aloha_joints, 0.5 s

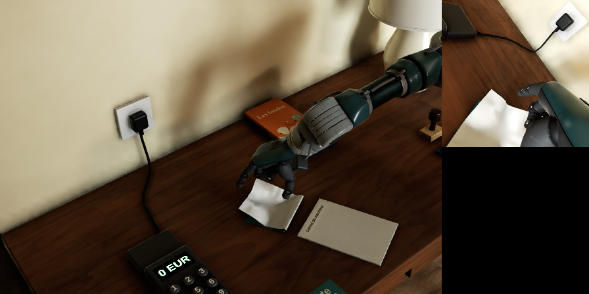R joints 94 49 -97 92 58 -69 68, 654 -221 946, 1 -1 -100, 96 -28 1, 50, tips 13 14 124, 22 114 120, 6 43 73, -9 40 65, -21 39 58. Torso joints 647. Camera 579 653 1758, 15 -77 -62, -99 -15 -6
[1.649, 0.850, -1.700, 1.614, 1.010, -1.197, 1.178, 0.52, 0.013, 0.014, 0.124, 0.022, 0.114, 0.120, 0.006, 0.043, 0.073, -0.009, 0.040, 0.065, -0.021, 0.039, 0.058, 0.647]

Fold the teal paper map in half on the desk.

[1.603, 0.841, -1.710, 1.640, 0.948, -1.161, 1.217, 0.53, 0.013, 0.013, 0.124, 0.022, 0.115, 0.120, 0.006, 0.043, 0.073, -0.010, 0.040, 0.065, -0.021, 0.039, 0.058, 0.647]
